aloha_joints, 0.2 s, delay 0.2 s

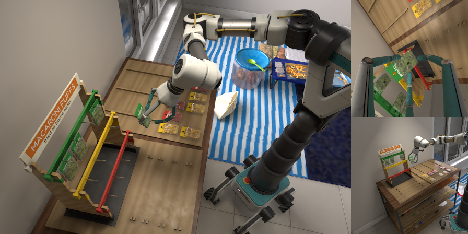R joints 71 54 -70 121 55 -106 -17, 594 -322 296, 33 -32 -89, 29 93 -22, 57, tips 0 -37 199, 27 16 199, -32 19 199. Torso joints 442. Base. Camera 844 189 1020, -37 -50 -79, -83 55 4
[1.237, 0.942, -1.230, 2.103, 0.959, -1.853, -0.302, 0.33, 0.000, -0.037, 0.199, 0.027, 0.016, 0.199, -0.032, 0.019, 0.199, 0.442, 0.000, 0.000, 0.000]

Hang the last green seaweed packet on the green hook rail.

[1.316, 0.689, -1.405, 1.865, 0.602, -1.857, -0.309, 0.24, 0.000, -0.034, 0.198, 0.027, 0.016, 0.199, -0.029, 0.015, 0.199, 0.442, 0.000, 0.000, 0.000]
